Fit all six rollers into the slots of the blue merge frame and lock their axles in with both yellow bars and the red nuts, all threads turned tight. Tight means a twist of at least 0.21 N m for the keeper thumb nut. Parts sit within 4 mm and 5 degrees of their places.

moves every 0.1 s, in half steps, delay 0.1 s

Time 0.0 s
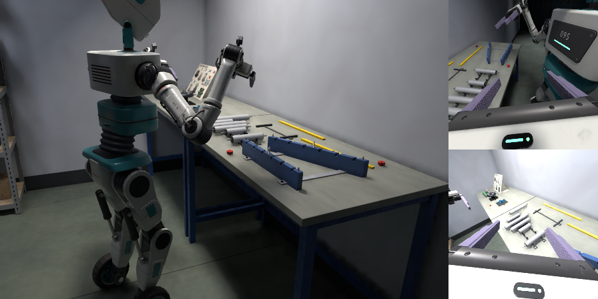C519 R514546622509543590592531476128e478580533 L422556698545541421419482444128e328568740

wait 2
R502502502500500502500
R503506507499500504500e505502505
R504510511499502506500e508506510
R507516514498502510500e510506512
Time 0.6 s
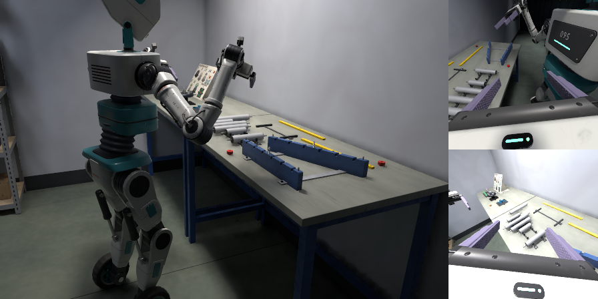C519 R514547623508544590591533475128e479580534 L422556698545541421419482444128e328568740

R507518518498502512500e513506517
R508522522497502514500e514508519
R508526528495502515500e518506522
R510530533494502517500e521506527
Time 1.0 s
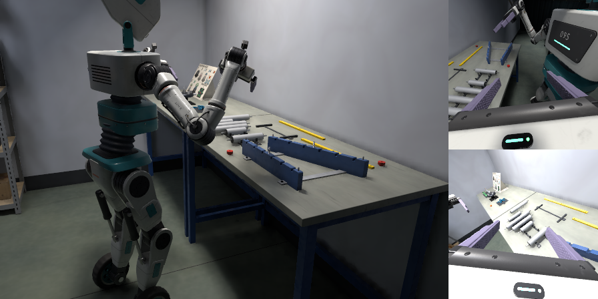C519 R516552628504547588587542473128e482582538 L422556698545541421419482444128e328568740

R509532537492502519500e523506529
R506534540490504518500e526504532
R505534546488504518500e528504534
R504536548488504518500e529502539
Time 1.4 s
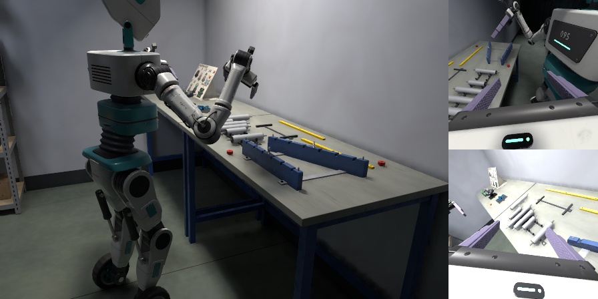C519 R517559637499554584579552468128e488582545 L422556698545541421419482444128e328568740

R502538549486504518500e529500539
R500540549482506517500e530496541
R500538551481508514500e530492543
R500538549479508512500e530488543
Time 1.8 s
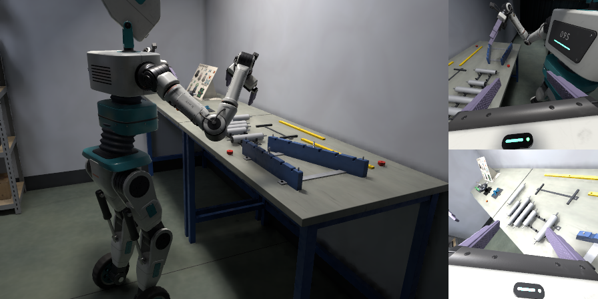C519 R518567647495563578572556459128e493582552 L422556698545541421419482444128e328568740

R499538547478508510500e530486541
R499538545478510506500e528484541
R502536541477512503500e527480538
R505534536477512501500e527476538
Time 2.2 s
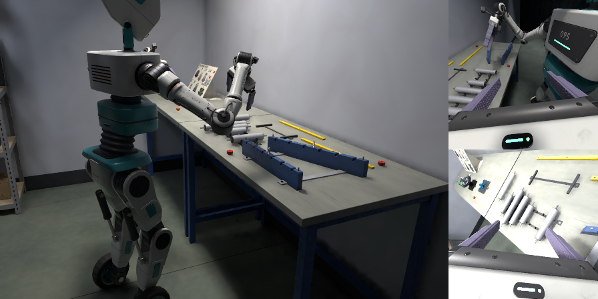C519 R518577658496576564564551443128e501577564 L422556698545541421419482444128e328568740

R508530530478514499500e524476534
R509528524478516496500e522472531
R512524519479516494500e521468529
R518522514479516492500e519468528
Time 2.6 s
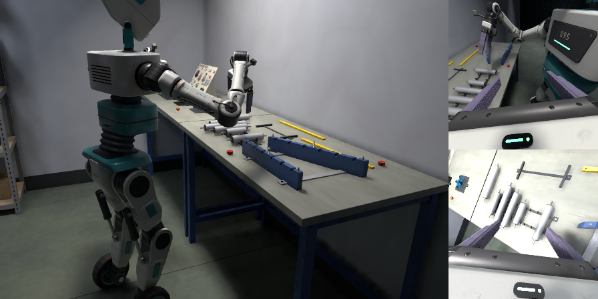C519 R520583664505587550558538428128e506571572 L422556698545541421419482444128e328568740

R520518510482516490500e517466528
R521514508484516489500e514468521
R522512504484516487500e512470519
R522508501486514487500e511472517
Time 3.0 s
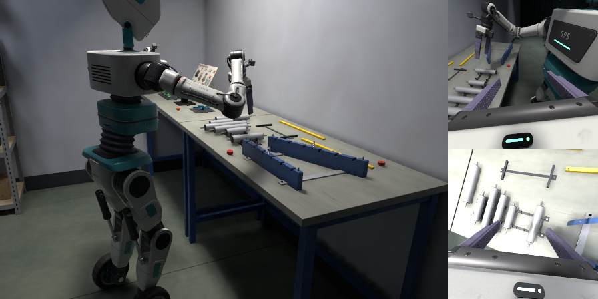C519 R524586666518592536551523417128e509564577 L422556698545541421419482444128e328568740

R523506499488514489500e510474512
R521502496490512490500e508476512
R519500496492510490500e505484505
R515500497496510491500e503486505
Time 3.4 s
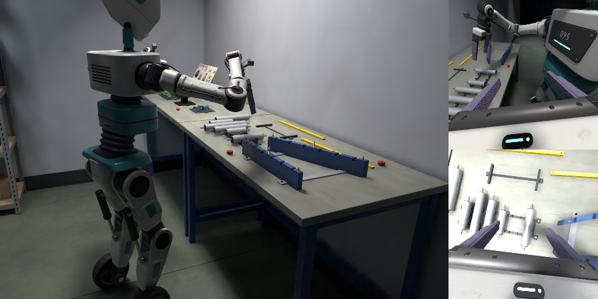C519 R529587665528592526544512411128e511559580 L422556698545541421419482444128e328568740

R511500498497508493500e503486505
R509500498497504495500
hold
hold
